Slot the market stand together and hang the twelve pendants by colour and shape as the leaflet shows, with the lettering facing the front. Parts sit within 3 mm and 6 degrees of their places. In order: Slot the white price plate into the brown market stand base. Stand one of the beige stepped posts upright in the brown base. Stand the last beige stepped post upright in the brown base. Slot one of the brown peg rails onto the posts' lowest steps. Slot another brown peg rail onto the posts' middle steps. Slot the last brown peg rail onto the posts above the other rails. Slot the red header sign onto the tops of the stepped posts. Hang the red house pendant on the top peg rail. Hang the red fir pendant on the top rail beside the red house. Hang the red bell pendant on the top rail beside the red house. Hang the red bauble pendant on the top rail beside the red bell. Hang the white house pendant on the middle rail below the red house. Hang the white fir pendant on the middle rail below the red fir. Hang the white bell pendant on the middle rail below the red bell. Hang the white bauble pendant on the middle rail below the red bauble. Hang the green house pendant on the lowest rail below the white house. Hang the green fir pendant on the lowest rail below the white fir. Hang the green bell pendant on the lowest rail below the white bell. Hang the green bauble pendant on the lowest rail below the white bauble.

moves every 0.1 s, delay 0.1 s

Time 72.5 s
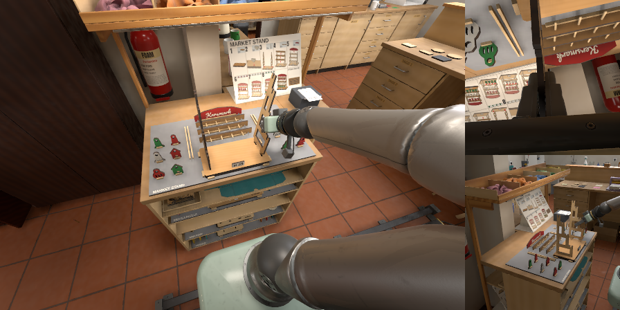C550 R530603373469562572405486472006e556525251

hold
R500503500
R500506500
R500506500
R500504500
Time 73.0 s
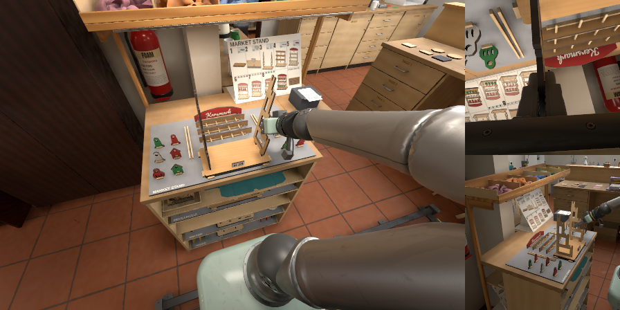C550 R530605373469562572405486472006e557525252

R502502500
R502501500
R502501501
R502501501500500499500
R499501500501500496500
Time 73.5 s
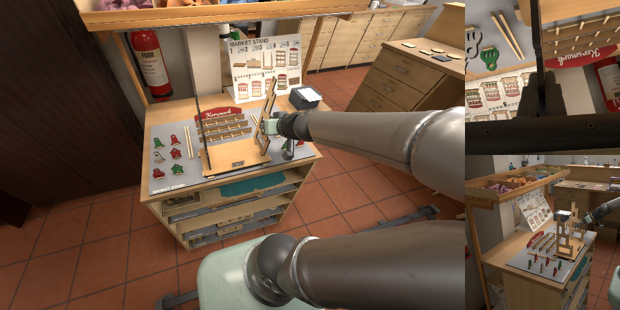C550 R531606373469562572405485472006e559525253

R495502498502500493500
R492504498503500491500
R492505498503500492500
R494505498501500495500
R497504499501500497500
